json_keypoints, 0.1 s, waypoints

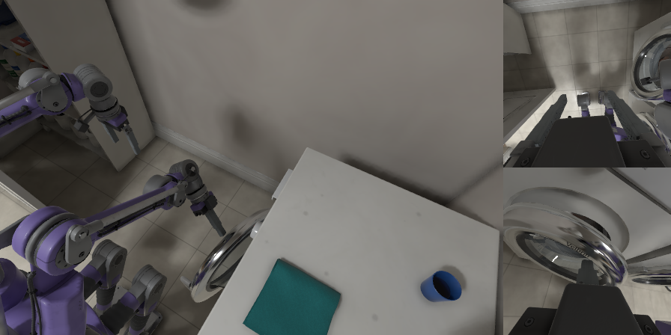R 394 -312 634, -23 -68 -69, -93 -4 36, 0. L 426 52 831, 0 0 -100, 0 -100 0, 80. Camera 123 -547 1527, 51 26 -82, 49 -87 3
{"right": {"points": [422.1, -230.4, 716.9, 403.5, -312.1, 630.4, 384.8, -312.9, 637.5]}, "left": {"points": [426.2, 51.7, 951.1, 425.7, 1.5, 831.1, 425.8, 101.5, 831.0]}}

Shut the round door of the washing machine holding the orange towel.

{"right": {"points": [403.9, -261.6, 713.5, 390.0, -347.6, 630.4, 371.1, -348.5, 636.8]}, "left": {"points": [425.6, 51.4, 951.1, 425.6, 1.4, 831.2, 425.7, 101.4, 831.1]}}
